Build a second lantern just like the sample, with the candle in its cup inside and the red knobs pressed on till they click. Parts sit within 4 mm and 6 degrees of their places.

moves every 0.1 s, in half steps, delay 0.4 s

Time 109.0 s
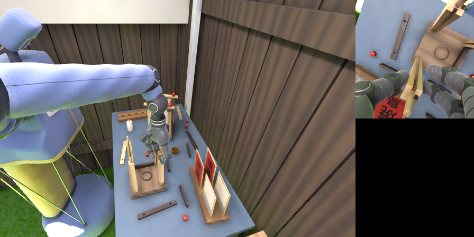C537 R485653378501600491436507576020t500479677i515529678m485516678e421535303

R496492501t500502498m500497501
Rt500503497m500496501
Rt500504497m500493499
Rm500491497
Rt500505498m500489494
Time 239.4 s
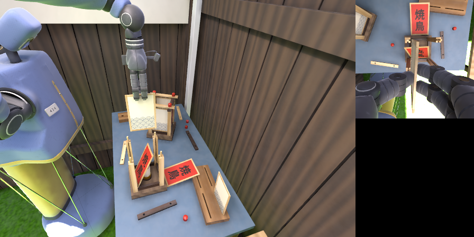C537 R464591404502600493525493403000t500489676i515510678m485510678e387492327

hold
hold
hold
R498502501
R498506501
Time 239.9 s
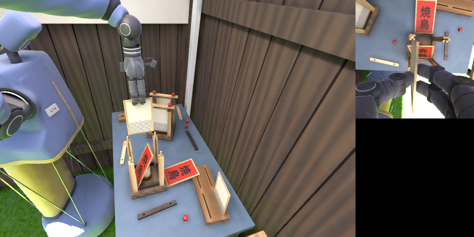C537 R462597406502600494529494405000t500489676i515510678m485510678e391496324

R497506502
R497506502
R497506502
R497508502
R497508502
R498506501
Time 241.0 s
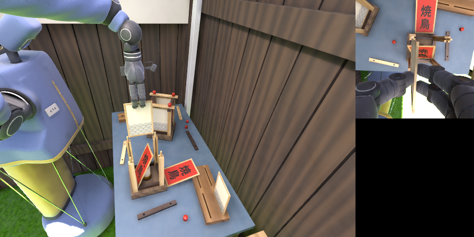C537 R462601405502600494529494405000t500489676i515510678m485510678e393498323

R498508501
R498508501
R498506504
R498502504
hold
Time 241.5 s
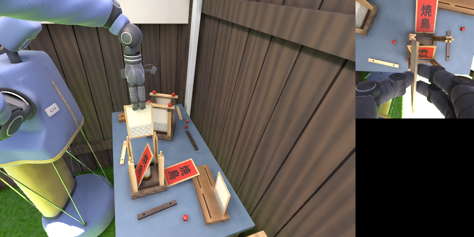C537 R462604406502600494529494405000t500489676i515510678m485510678e394499322

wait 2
R498500501
R497502499
R498502501
R498502501
R497504502
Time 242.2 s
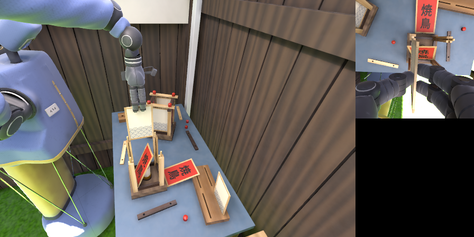C537 R462605406502600494529494405000t500489676i515510678m485510678e395500322

R497504502
R498504504
R498506504
R497506502
R498504501
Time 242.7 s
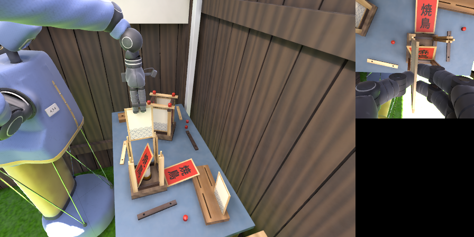C537 R462607405502600494529494405000t500489676i515510678m485510678e396500321

hold
Rt500510496i500491496
R497498502
hold
hold
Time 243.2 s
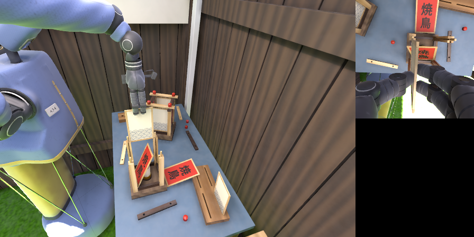C537 R462609405502600494529494405000t500489676i515510678m485510678e397501321

hold
R499512506e507504500
R499530506e516510499
R499546506e524518493
R498554504
R497558502
R497558502
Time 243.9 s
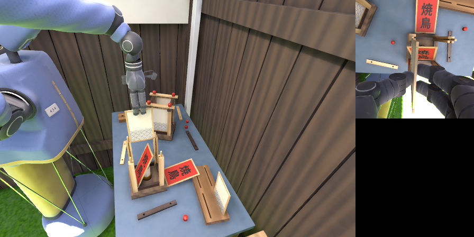C537 R462610405502600495529494405000t500489676i515510678m485510678e397501321

R495560503
R498562504e531528496
R499566503e532528497
R499566503e534530496
R498564501e535532495
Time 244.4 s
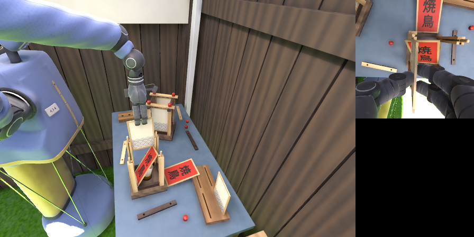C537 R462625406502600494529494405000t500489676i515510677m485511678e405507320

R498562501e534532496
R497556502
R496548501
R497536499
R497524499
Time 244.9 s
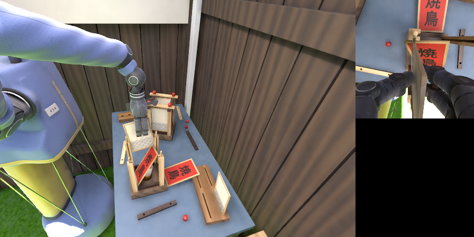C537 R462642406502600494529494405000t500489676i515510677m485510678e414514320

hold
R498510501
hold
hold
R498502501
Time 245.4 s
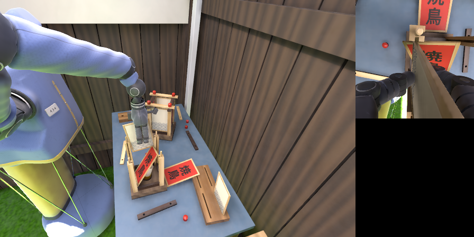C537 R462652406502600494529494405000t500490676i515511678m485511678e419518321

R498496501
R498492501
R498488501
R498484501
R497480502
R497474502i500489496m500490496
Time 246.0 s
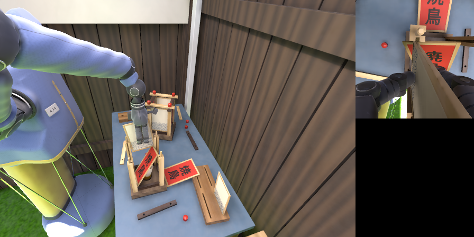C537 R462652406502600493530493405000t500490676i515511678m485511678e420518321

R498464504e480488492
R498450504e474480494
R498440504e470478492
R498434504
R497434502
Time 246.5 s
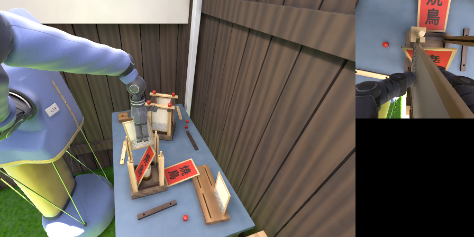C537 R462648406502600494529494405000t500490676i515511678m485511678e418517320

R498436501
R499440503
R498448504e475478505
R498460504
R498476504
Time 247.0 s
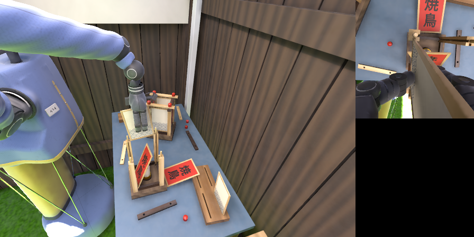C537 R462631406502600495529494405000t500489676i515511678m485511678e409510319

hold
R498500501
hold
hold
hold
